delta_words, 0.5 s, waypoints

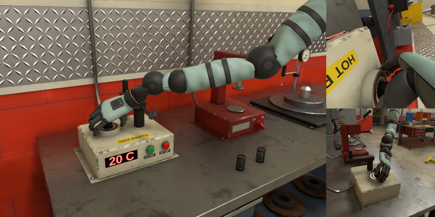R -186 366 796, -35 77 53, -84 0 -55, 88, tips 15 -5 125, 25 98 125, 5 99 125, -15 98 122, -38 93 108. Camera 1367, 0 35 94, 100 -1 0

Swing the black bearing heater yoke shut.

R up 90 away 2 tipaway 0 close 25t500513500i499485500m500486500r501488500l503485502
